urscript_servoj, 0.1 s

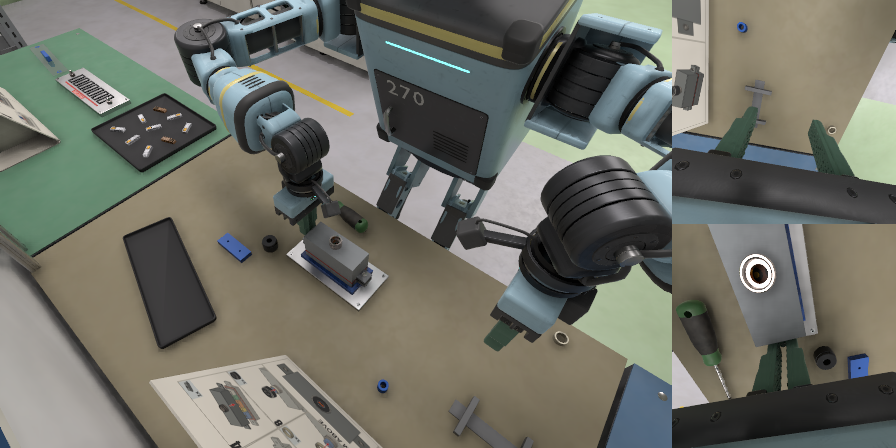R joints 109 23 -95 107 85 -85 -4, 427 -53 926, 1 -1 -100, 100 -1 1, 8. L joints 128 62 -93 109 101 -98 -43, 450 329 1072, 0 0 -100, -100 1 0, 60. Torso joints 449. Base. Camera 731 288 1504, -47 -41 -78, -65 76 -1
servoj([1.8939, 0.3953, -1.6657, 1.8730, 1.4771, -1.4842, -0.0752]) # right
rq_move(237) # right
servoj([2.2261, 1.0885, -1.6288, 1.9104, 1.7576, -1.7091, -0.7476]) # left
rq_move(117) # left
set_torso([0.449])
set_base([0.000, 0.000, 0.0000])

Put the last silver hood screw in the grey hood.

servoj([1.8885, 0.3944, -1.6691, 1.8739, 1.4708, -1.4805, -0.0727]) # right
rq_move(255) # right
